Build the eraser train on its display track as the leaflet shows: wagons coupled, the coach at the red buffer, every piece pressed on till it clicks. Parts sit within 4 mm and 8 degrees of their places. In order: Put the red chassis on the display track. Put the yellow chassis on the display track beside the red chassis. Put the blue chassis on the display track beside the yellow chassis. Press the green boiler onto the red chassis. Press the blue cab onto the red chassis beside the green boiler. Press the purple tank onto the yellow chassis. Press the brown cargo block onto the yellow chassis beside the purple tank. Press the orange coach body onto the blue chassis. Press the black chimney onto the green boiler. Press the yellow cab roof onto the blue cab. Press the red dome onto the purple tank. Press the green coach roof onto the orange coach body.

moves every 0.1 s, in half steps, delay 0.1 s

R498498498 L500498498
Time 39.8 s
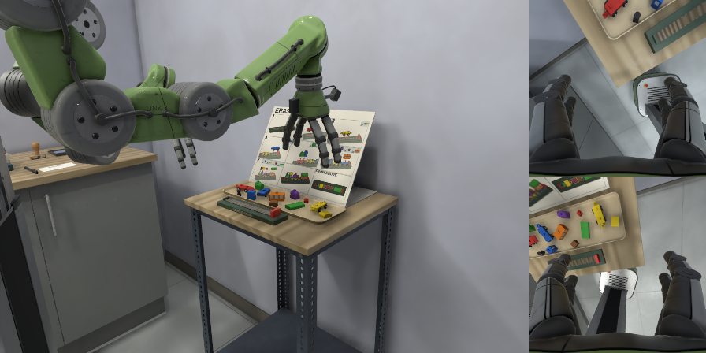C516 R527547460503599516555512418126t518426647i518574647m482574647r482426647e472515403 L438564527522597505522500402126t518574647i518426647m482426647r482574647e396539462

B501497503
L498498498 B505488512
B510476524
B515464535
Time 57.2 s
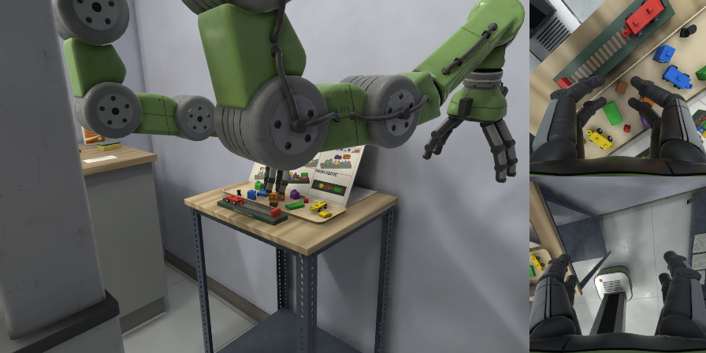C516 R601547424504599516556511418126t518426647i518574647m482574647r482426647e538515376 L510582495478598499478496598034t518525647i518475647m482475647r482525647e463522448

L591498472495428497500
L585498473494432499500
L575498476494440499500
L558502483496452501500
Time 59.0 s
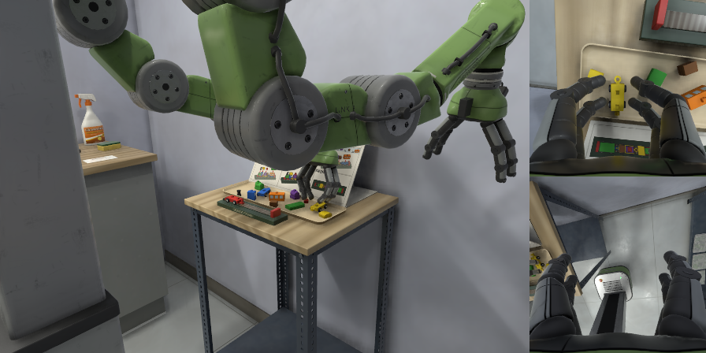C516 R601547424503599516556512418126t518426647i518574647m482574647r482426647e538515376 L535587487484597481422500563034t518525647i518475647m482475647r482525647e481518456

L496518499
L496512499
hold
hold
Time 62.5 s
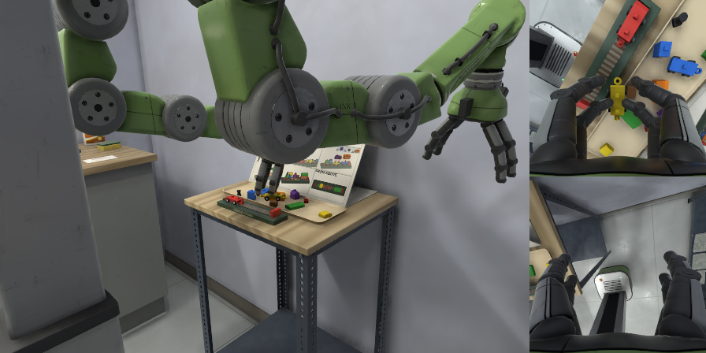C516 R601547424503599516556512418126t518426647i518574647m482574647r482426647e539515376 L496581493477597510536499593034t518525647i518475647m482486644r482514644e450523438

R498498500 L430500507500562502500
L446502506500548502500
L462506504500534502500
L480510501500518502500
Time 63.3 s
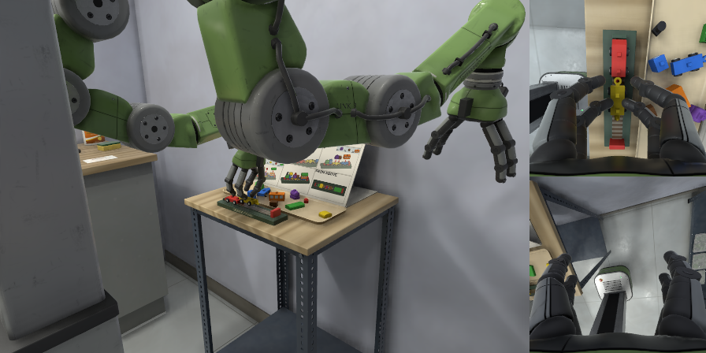C516 R601547424503599516556512418126t518426647i518574647m482574647r482426647e539515376 L484584495482597518569499572034t518525647i518475647m482486644r482514644e439525431

L498502498
hold
hold
L498500498
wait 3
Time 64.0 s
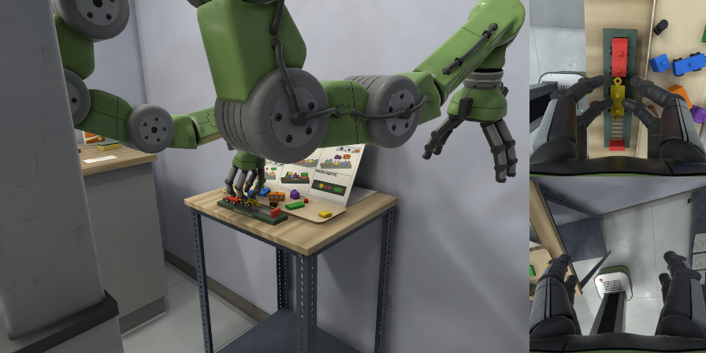C516 R601547424503599516556512418126t518426647i518574647m482574647r482426647e539515376 L484584495482597518569499572034t518525647i518475647m482486644r482514644e439526431

hold
hold
L500500500
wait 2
L498498498
L500498498500502500500
L502498498501504504500
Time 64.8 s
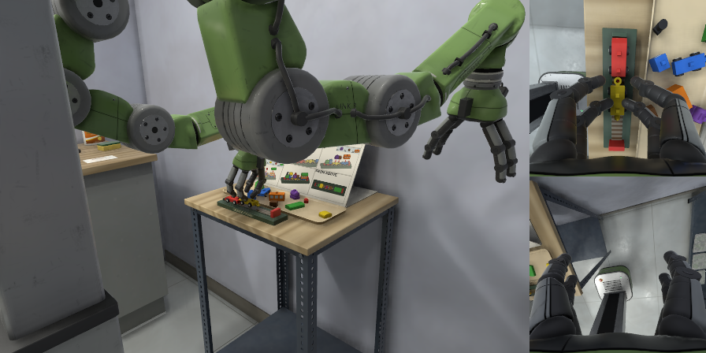C516 R601547424503599516556512418126t518426647i518574647m482574647r482426647e539515376 L484585495482597518570499572034t518525647i518475647m482486644r482514644e439526431

L504498499
L502500500
L500502498
L498506498
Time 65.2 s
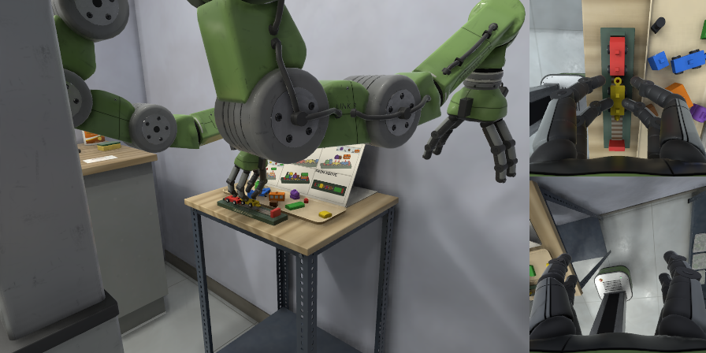C516 R601547424503599516556512418126t518426647i518574647m482574647r482426647e539515376 L485585495480596519570501571034t518525647i518475647m482486644r482514644e440525431

L498506498
L498506500
L498506500
L498506498
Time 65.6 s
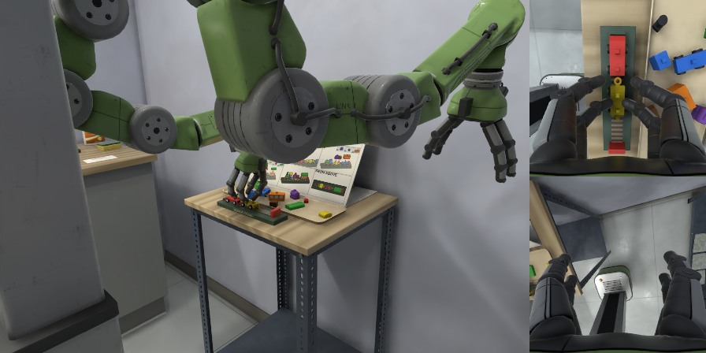C516 R601547424503599516556512418126t518426647i518574647m482574647r482426647e539515376 L485587495480596519571501571034t518525647i518475647m482486644r482514644e440526431

hold
hold
L498498498
L498494498
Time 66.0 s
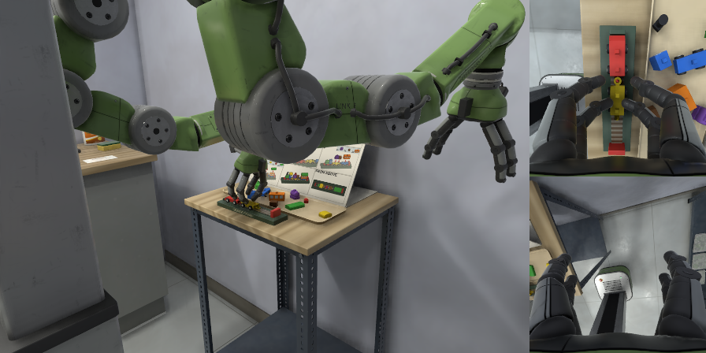C516 R601547424503599516556512418126t518426647i518574647m482574647r482426647e539515376 L485587495480596519571500571034t518525647i518475647m482486644r482514644e440526431

L498492498
hold
hold
hold
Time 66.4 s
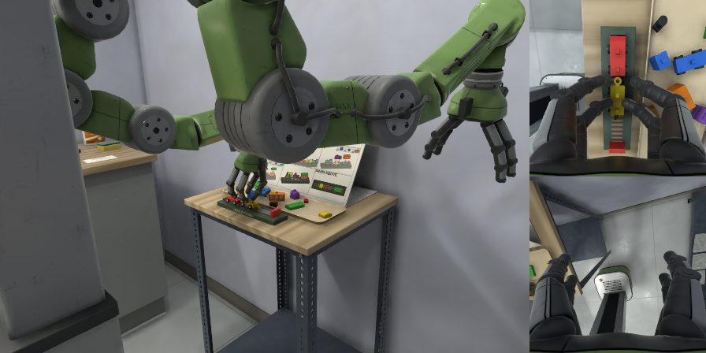C516 R601547424503599516556512418126t518426647i518574647m482574647r482426647e539515376 L485586495480596519570501571034t518525647i518475647m482486644r482514644e439526431

L498502498
L498504498
L498506498
L498506498
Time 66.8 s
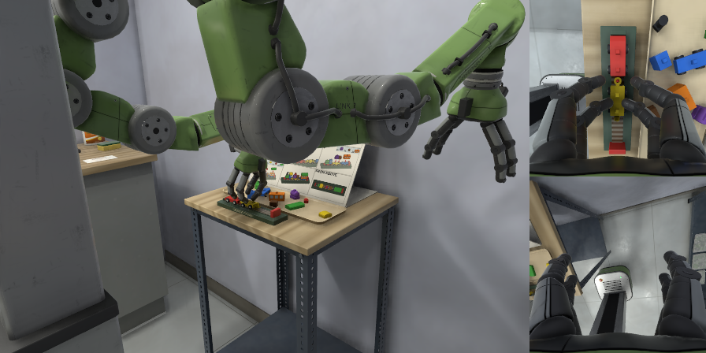C516 R601547424503599516556512418126t518426647i518574647m482574647r482426647e539515376 L484586495480596519571500571034t518525647i518475647m482486644r482514644e439526431

hold
hold
L498506498
hold
hold
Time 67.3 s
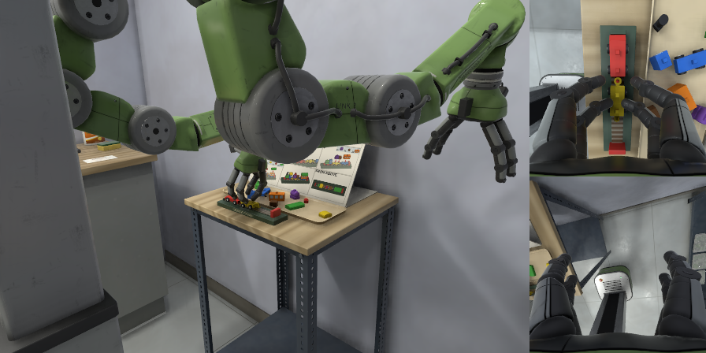C516 R601547424503599516556512418126t518426647i518574647m482574647r482426647e539515376 L485587495481596519571500571034t518525647i518475647m482486644r482514644e439526431

L498498498
L496490499
L496486499
L498484498
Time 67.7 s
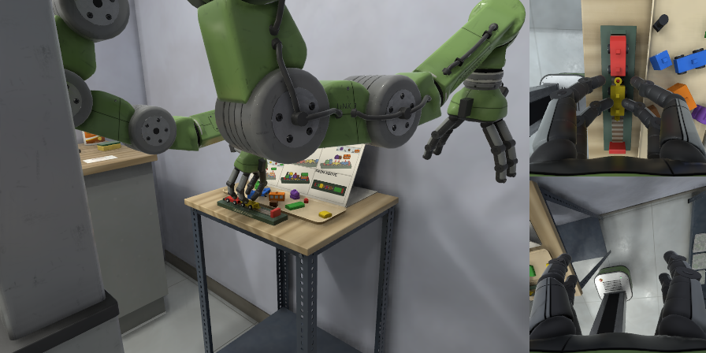C516 R601547424503599516556512418126t518426647i518574647m482574647r482426647e539515376 L484586495480596519570501571034t518525647i518475647m482486644r482514644e439526431

L498488500
L498492500
hold
hold
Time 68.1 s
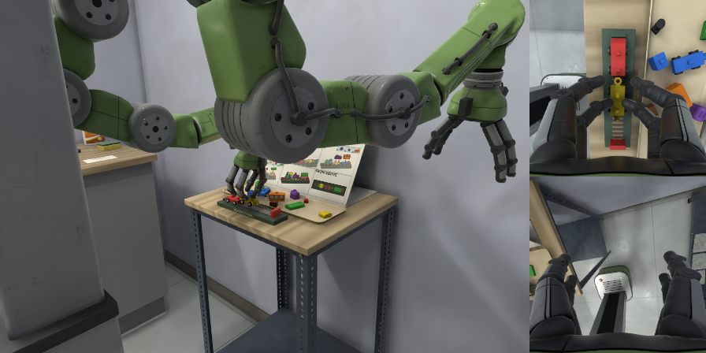C516 R601547424503599516556512418126t518426647i518574647m482574647r482426647e539515376 L484584495480596519571501571034t518525647i518475647m482486644r482514644e439525431

hold
hold
L500502498503498506500
L502506498504498510500
L502508498
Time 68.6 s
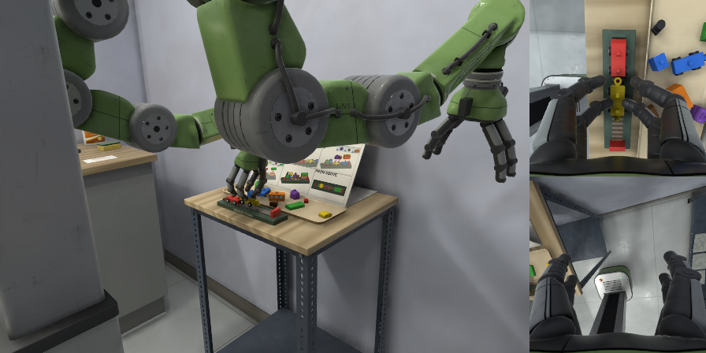C516 R601547424503599516556512418126t518426647i518574647m482574647r482426647e539515376 L485585495476595520570502572034t518525647i518475647m482486644r482514644e441525432

L500508498
L500508498
L498506500
L498504498
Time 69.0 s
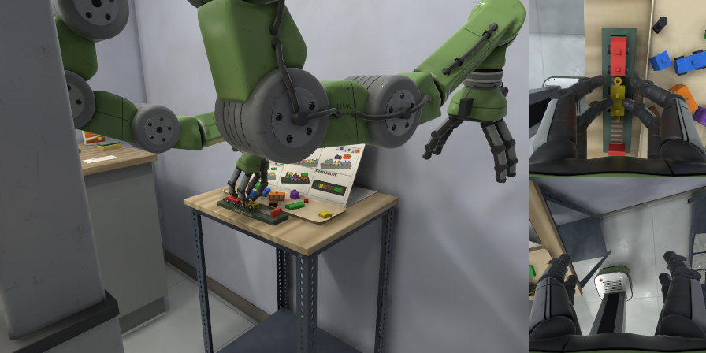C516 R601547424503599516556512418126t518426647i518574647m482574647r482426647e539515376 L485586495476595520570503571034t518525647i518475647m482486644r482514644e441526432

L498504498
L498504498
hold
hold
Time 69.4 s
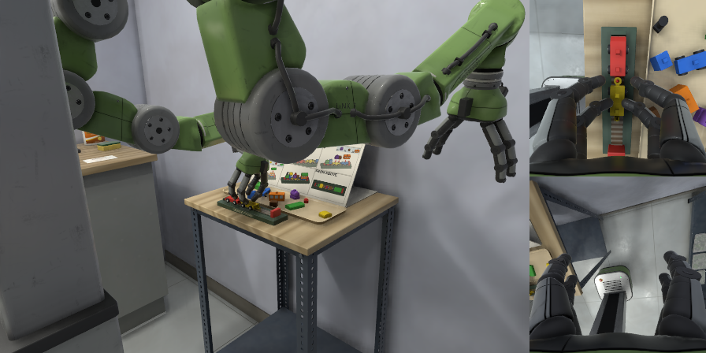C516 R601547424503599516556512418126t518426647i518574647m482574647r482426647e539515376 L485587495476595520570502572034t518525647i518475647m482486645r482514644e441526432

Lm500492499r500508499
Lm500493498r500507498
hold
Lm500489501r500511501
Lm500494503r500507503
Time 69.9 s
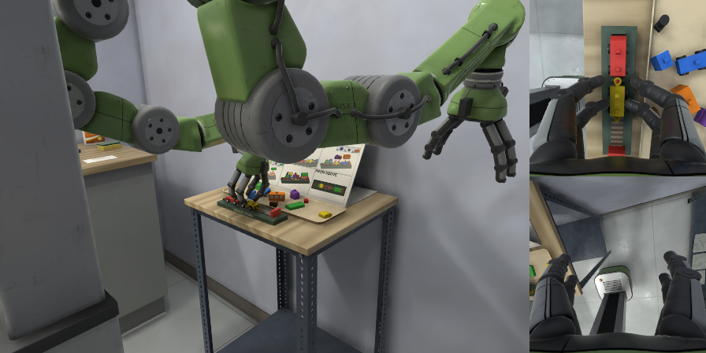C516 R601547424503599516556512418126t518426647i518574647m482574647r482426647e539515376 L485587495476595520570503572034t518525647i518475647m482478643r482521642e441526432

Lm500497503r500503503
Lr500500503
hold
Lm500501501r500499501
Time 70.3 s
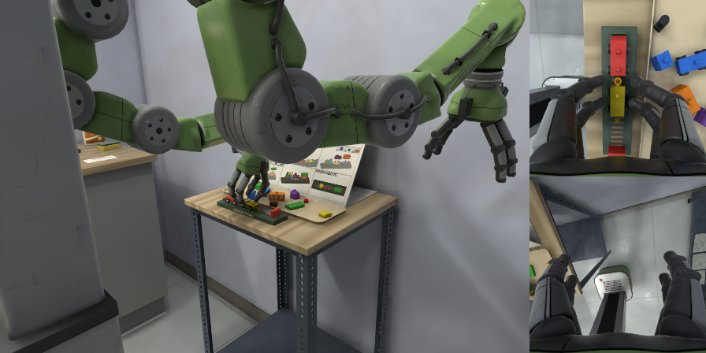C516 R601547424503599516556512418126t518426647i518574647m482574647r482426647e539515376 L485587495476595520570503572034t518525647i518475647m482475646r482525646e441526432

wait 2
L498486500
L501474504500504500500
L507466517501520496500
L511468535501540494500
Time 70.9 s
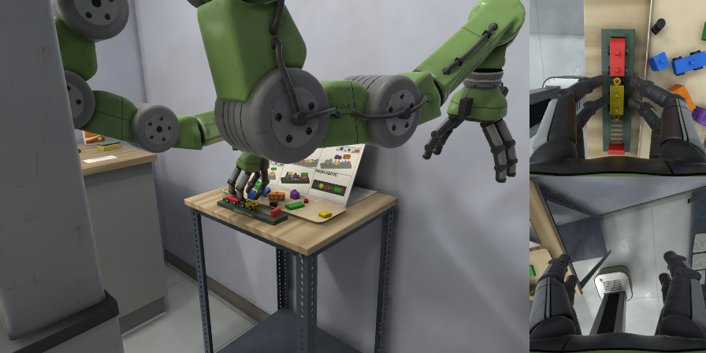C516 R601547424503599516556512418126t518426647i518574647m482574647r482426647e539515376 L485584496477595521572502569034t518525647i518475647m482475647r482525646e441525432

L516476550503556493500
L519488560507566493500
L522494563511570494500
L524496563514570496500
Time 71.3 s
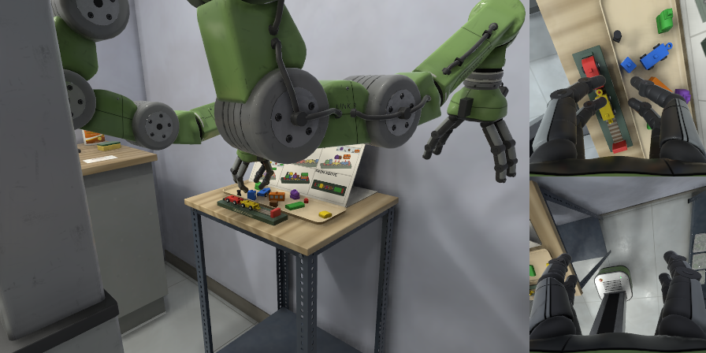C516 R601547424503599516556512418126t518426647i518574647m482574647r482426647e539515376 L490580507492595530594497533034t518525647i518475647m482475647r482525646e440525434

L524498563518570497500
L522500561520566499500
L521500555522562499500
L518504550522554501500
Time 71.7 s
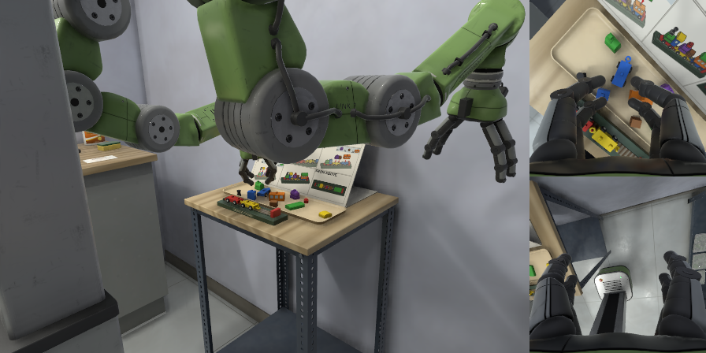C516 R601547424503599516556512418126t518426647i518574647m482574647r482426647e539515376 L496579521511591541599496484034t518525647i518475647m482475647r482524646e440527436

L512512539518540501500
L508516525512526500500
L502516512508514499500
L500510502
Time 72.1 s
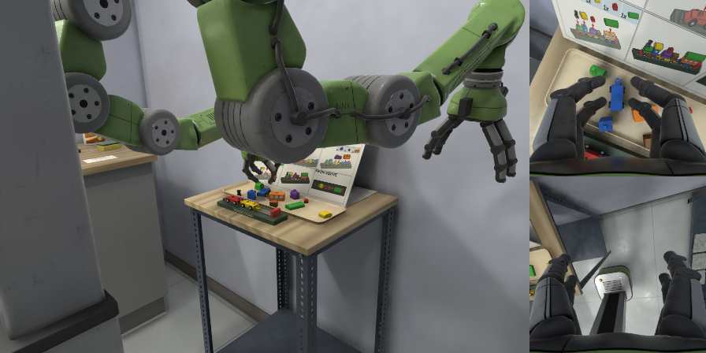C516 R601547424503599516556512418126t518426647i518574647m482574647r482426647e539515376 L499582529521586546591500458034t518525647i518475647m482475647r482525646e439529438

L498506498
L498502498500500500500
hold
L500500498
